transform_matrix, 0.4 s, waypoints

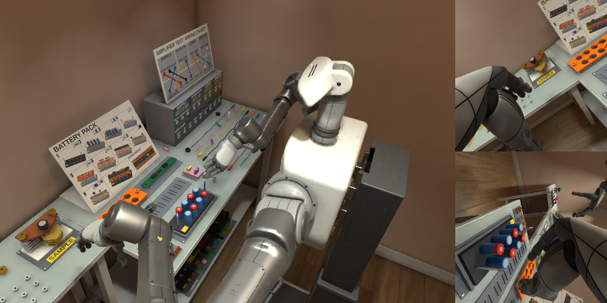R 450 -103 149, 65 17 -74, -21 98 3, 19, tips 14 25 134, 17 76 136, 7 46 79, -11 43 71. L 465 401 247, 0 0 -100, -100 0 0, 104, tips 9 10 133, 25 -112 135, 7 -113 135, -11 -113 131. Base. Camera -19 739 1013, 33 -71 -62, -89 -46 5
right matrix: -0.732 -0.214 0.647 0.450 -0.136 0.976 0.168 -0.103 -0.668 0.035 -0.743 0.149; gripper: 0.019; thumb: 0.014 0.025 0.134; index: 0.017 0.076 0.136; middle: 0.007 0.046 0.079; ring: -0.011 0.043 0.071
left matrix: -0.001 -1.000 0.001 0.465 -1.000 0.001 0.002 0.401 -0.002 -0.001 -1.000 0.247; gripper: 0.104; thumb: 0.009 0.010 0.133; index: 0.025 -0.112 0.135; middle: 0.007 -0.113 0.135; ring: -0.011 -0.113 0.131
base: 0.000 0.000 0.000

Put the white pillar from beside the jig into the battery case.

right matrix: -0.932 0.086 0.352 0.471 0.087 0.996 -0.014 -0.173 -0.352 0.018 -0.936 0.149; thumb: 0.014 0.026 0.134; index: 0.016 0.076 0.136; middle: 0.007 0.047 0.080; ring: -0.011 0.044 0.071
left matrix: -0.001 -1.000 0.002 0.464 -1.000 0.001 0.000 0.401 0.000 -0.002 -1.000 0.248
